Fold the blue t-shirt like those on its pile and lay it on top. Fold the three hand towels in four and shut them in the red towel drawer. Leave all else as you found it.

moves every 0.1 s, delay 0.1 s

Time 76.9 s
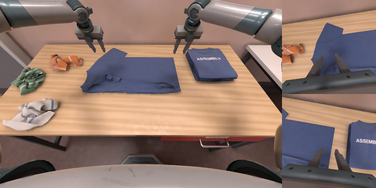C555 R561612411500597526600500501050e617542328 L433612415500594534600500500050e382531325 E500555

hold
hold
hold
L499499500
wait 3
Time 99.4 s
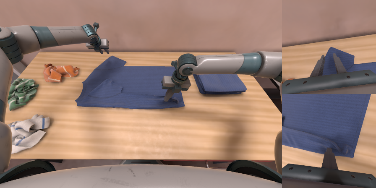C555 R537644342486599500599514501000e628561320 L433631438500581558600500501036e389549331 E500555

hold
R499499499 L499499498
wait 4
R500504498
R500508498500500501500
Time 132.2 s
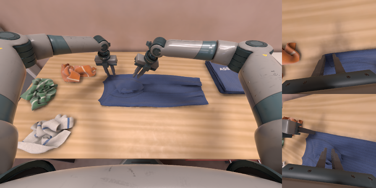C555 R491637383456589515590543508019e597564337 L446654401500600509600500500032e394556334 E500555

R509500500
R520500500500500498504
R534500501499500497500
R543499502499500496505
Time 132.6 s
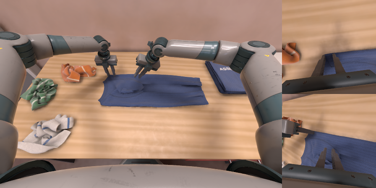C555 R495637383457589515590542508023e599564336 L446654401501600509600499500032e395556334 E500555

R552499503498501495500e529492488
R558499503498501494503e530490487
R561500503498501493500e530489486
R561500503498501493503e528491486
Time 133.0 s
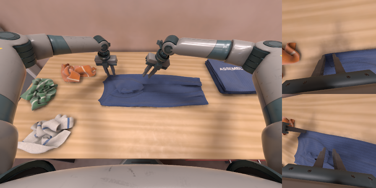C555 R511637384462591514592537507029e608562333 L446654401500600509600500500032e394556334 E500555

R559500503498501493500e526492486
R559500503498501493503e523493487
R557500504498500493500e520493488
R556500504498500493503
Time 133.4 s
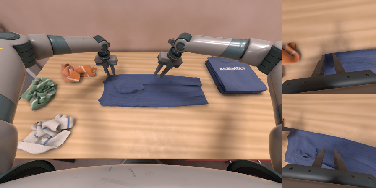C555 R530637385469594512595531505035e618559328 L446654401500600509600500500032e394556334 E500555

R554500504498500493500
R553501504498501493503
R552501504498501493500
R551501505498501493503
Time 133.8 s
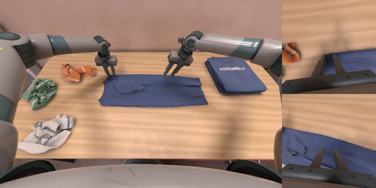C555 R548638387476597510597524504041e624557323 L446655401500600509600500500032e394556334 E500555

R550501504498501493500e510494493
R549501505498501493503
R547501504498501493500
R546501505498501493503
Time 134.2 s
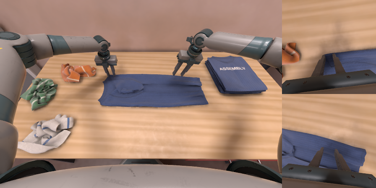C555 R564638389483598508599517503047e629555320 L446654401500600509600500500032e394556334 E500555

R545502504498501493500
R544503505498501493500
R543509504497500493500
R541516505497500493500e497504502
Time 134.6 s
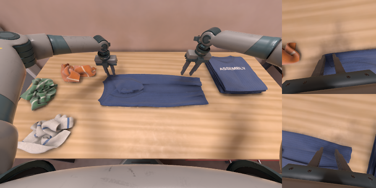C555 R578639390490599506600510501050e632554317 L446654401500600509600500500032e394556334 E500555

R537525505496500494500e493508505
R532530505497500494500e490511508
R525530503497500495500
R519525502498500496500
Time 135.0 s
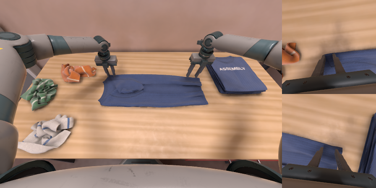C555 R590648392497600502600503501050e631557318 L446654401500600509600500500032e394556334 E500555

R512516501
hold
hold
hold
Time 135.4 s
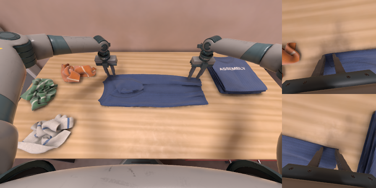C555 R594653393499600500600501501050e629560319 L446654401500600509600500500032e394556334 E500555

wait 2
R500500499
R499502499
R499504499
hold
R500502500
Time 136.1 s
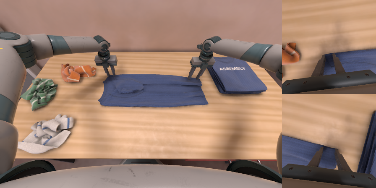C555 R594654393499600500600501501050e629560319 L446654401500600509600500500032e394556334 E500555

hold
R500500501
R499500504
R499500507
R499500508
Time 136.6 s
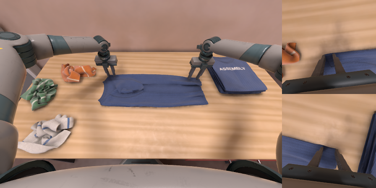C555 R594654393499600500600501501050e629561319 L446654401500600509600500500032e394556334 E500555

R500500509
R500500509
R499500509
R499500509
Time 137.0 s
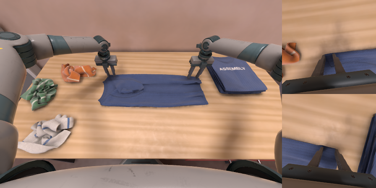C555 R594654396499600500600501501050e627561321 L446654401500600509600500500032e394556334 E500555

R499500509
R500500510
R499500510
R499500510
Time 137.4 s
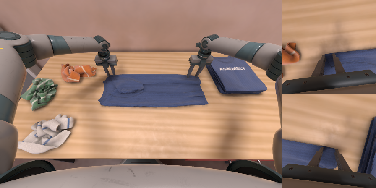C555 R594654399499600500600501501050e624562323 L446654401500600509600500500032e394556334 E500555

R499500508
hold
hold
hold
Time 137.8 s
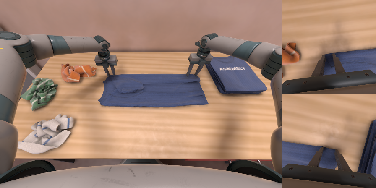C555 R594654402499600500600501501050e621562325 L446654401500600509600500500032e394556334 E500555

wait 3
R500500502500501500500
R500500504500501499500
R500500506
R500499506
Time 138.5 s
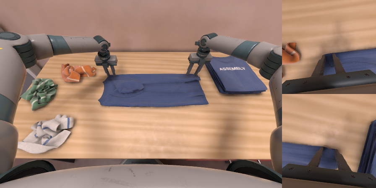C555 R594654403500600500600500501050e621562325 L446654401500600509600500500032e394556334 E500555

R500494505
R499488502501500500497
R495482498501500501500
R490477493502500502496
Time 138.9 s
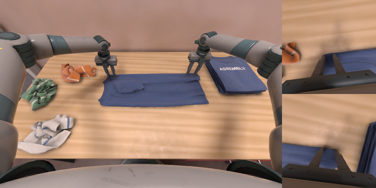C555 R594653405500600500600500500047e619562326 L446654401500600509600500500032e394556334 E500555

R482471489502500503500
R477467485502500503497
R470470482502500503500e511484493
R466476480502500503500
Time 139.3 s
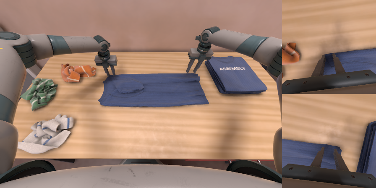C555 R589644401497600503600502500040e623558323 L446654401500600509600500500032e394556334 E500555

R461485478502500503500
R459490478
R457494477501500502500
R455496478
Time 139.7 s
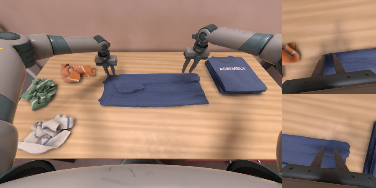C555 R577639395495600505600505500040e627554322 L446654401500600509600500500032e394556334 E500555

R453496478501500501500e490499508
R452497477e488497509
R451496477501499501500
R450496477501499501497
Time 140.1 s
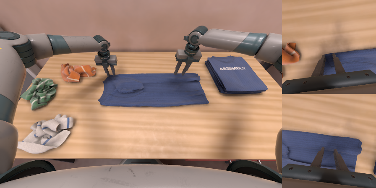C555 R562638388494600506600506500040e625553323 L446654401500600509600500500032e394556334 E500555

R449497477
R448498477501500501500
R447498477501500501500e475501516
R446498477501500501500e472501517
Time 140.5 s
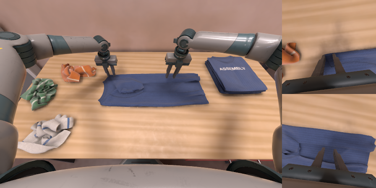C555 R546637381494599508600506501037e619554327 L446654401500600509600500500032e394556334 E500555

R446497477501500501500e471499517
R445497477501500501500
R445498478501500501500
R444498478501500501500
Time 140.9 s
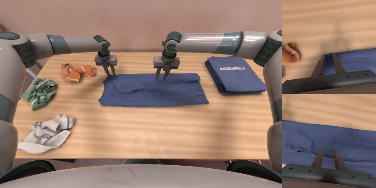C555 R529636374493599509600507501037e611553332 L446654401500600509600500500032e394555334 E500555

R444499478501500501500
R444498477501500501497e459504516
R445498477502500501500e458502515
R445498478e456502514
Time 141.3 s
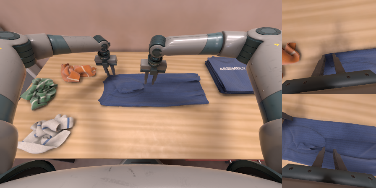C555 R511636367492599510600508501034e599554338 L446654401500600509600500500032e394556334 E500555

R445499478e453503513
R445499479501500501500e453505511
R445499479e450503510
R445499478502499501500
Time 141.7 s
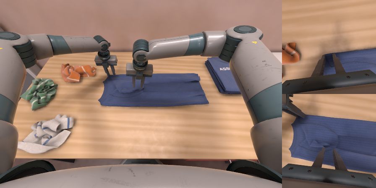C555 R493636360491599512600508501034e584555342 L446654401500600509600499500032e395556334 E500555

R446500479502499501500
R447499479
R448499480501500501500
R447500480501500500500
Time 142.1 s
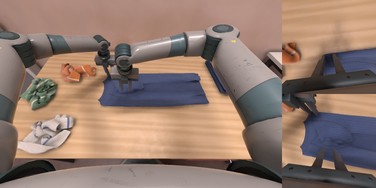C555 R476635354491599513600509502034e568555344 L446654401501600509600499500032e395555334 E500555

R444503479501501498500e439503497
R442508478501501496500
R443513479501501494500
R449518481501501494500
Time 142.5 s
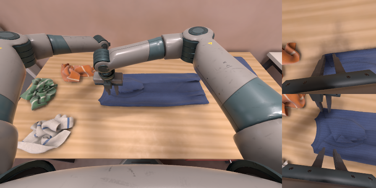C555 R458637347494599514600506501034e548557344 L446654401501600509600499500032e395555334 E500555

R463523487500501495500
R477527492500500497500
R489529496500500498500
R496527498e490516494
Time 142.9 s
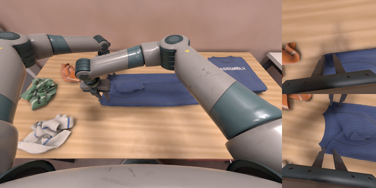C555 R446645343500599514600500500034e530561339 L446654401501600509600499500032e395556334 E500555

R499520499e495511496
hold
hold
hold
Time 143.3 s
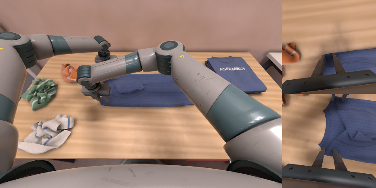C555 R445652343501599514600499500034e527566338 L446655401501600509600499500032e395556334 E500555

R501499499501500501497
R501499499500500500496
R501499499500500500500
R501499499500500500503
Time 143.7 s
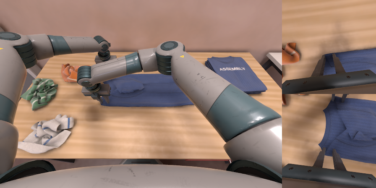C555 R445652343500599514600500500030e527566338 L446655401501600509600499500032e395556334 E500555

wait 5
R501499500
hold
hold
R502500499
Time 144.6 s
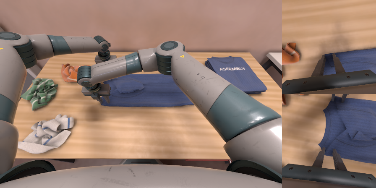C555 R445652343500599514600500500033e528566338 L446655401501600509600499500032e395556334 E500555

R503503499499500500500
R504506498
R505508499498500500500
R504507499
